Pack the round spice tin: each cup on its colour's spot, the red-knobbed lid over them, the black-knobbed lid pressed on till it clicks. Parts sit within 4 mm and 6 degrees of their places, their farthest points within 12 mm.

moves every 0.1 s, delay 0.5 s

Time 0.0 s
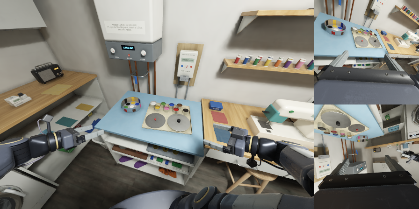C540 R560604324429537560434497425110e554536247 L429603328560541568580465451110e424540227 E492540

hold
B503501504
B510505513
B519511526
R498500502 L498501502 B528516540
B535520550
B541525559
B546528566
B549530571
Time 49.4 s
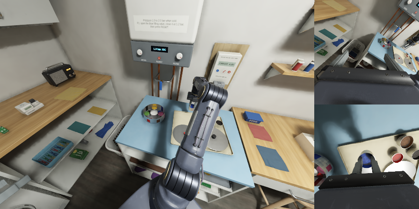C542 R565648412500600500596500471024e553565338 L387602273514541590594465502110e438539186 E459541

R450500508
R450500508
R451502508
R454504508e482512513
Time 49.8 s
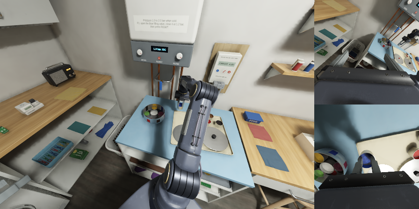C542 R542649416501600500596500471024e545565341 L387602273514541590594465502110e438539186 E459541

R464505506
R473505504
R482504503
R488503502
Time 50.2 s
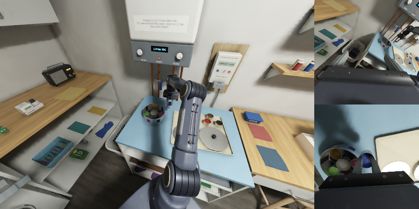C542 R520650420501600500596500471024e536568346 L387602273514541590594465502110e438539186 E459541

R493501500
R496500499
hold
hold
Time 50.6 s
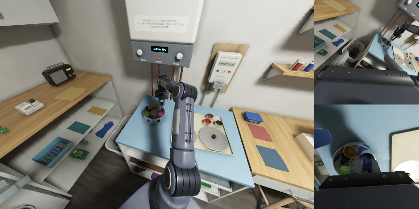C542 R507652422500600500596500471024e530572350 L387602273514541590593465502110e438539186 E459541

hold
R501502500
R501506499
R501509499
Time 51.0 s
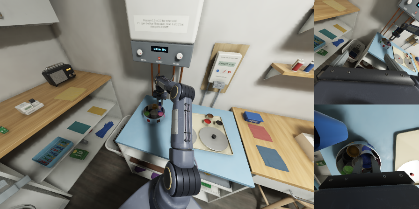C542 R505653422500600500596500471024e529573350 L387602273514541590593465502110e438539186 E459541

R500510499
R500511499
R500511499
R500512499
R500511499
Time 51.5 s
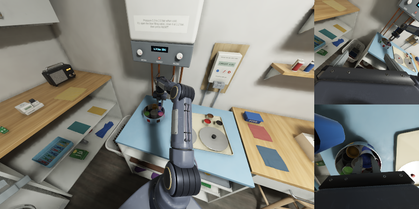C542 R505656422500600500596500471024e529574351 L387602273514541590593465502110e438539186 E459541

R500511499
R500511499
R500510499
R501509499
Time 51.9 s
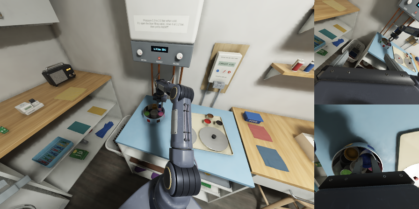C542 R505661422500600500596500471024e529576352 L387602273514541590593465502110e438539186 E459541

R501507499
R500505499
R500503499
hold
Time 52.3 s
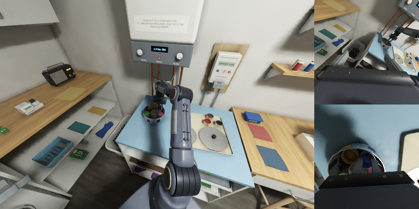C542 R505666422500600500596500471024e529578353 L387602273514541590593465502110e438539186 E459541

R501501499
R500501499500500500494
R500501499
hold
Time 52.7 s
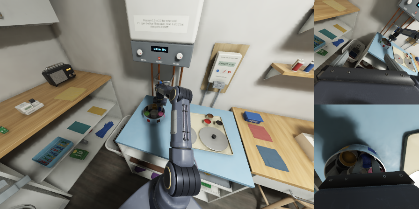C542 R505669422500600500596500471024e528579354 L387602273514541590593465502110e438539186 E459541

hold
hold
hold
hold
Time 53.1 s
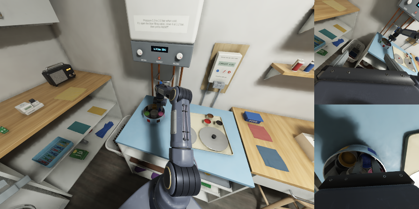C542 R505670422500600500596500471018e528580354 L387602273514541590593465502110e438539186 E459541

R500494499
R500487499
R501478499
R503471498
R510471495
R520476492
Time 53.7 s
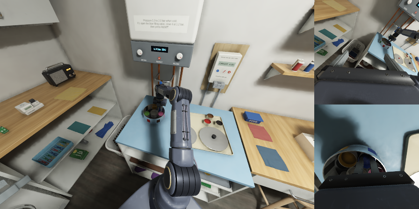C542 R505669422500600500596500471018e528579354 L387602273514541590593465502110e438539186 E459541

R533484488500498501500
R543491485500497501500
R548496483499497500500
R548498482500498500497
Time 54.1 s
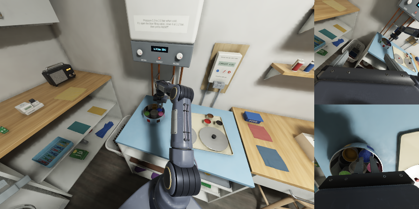C542 R507659422500600500596500471018e530574351 L387602273514541590593465502110e438539186 E459541

R549499481500498500500e525489484
R549499482500497500500
R549500482500497499500
R549500482500498499500
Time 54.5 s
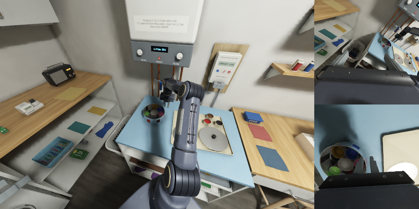C542 R524654416500600500597500474018e539567345 L387602273514541590593465502110e438539186 E459541

R548499482500498500500
R549499482500497500500
R549500482500497500500
R549500482500498500500
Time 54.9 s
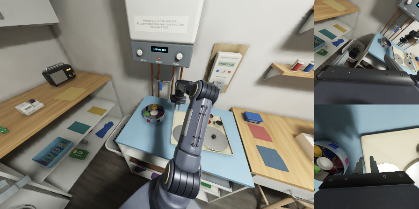C542 R546655408500600500598500478015e549563337 L387602273514541590593465502110e438539186 E459541

R548500483500498500500
R548502483500497500497
R547507482
R543510484500498499500
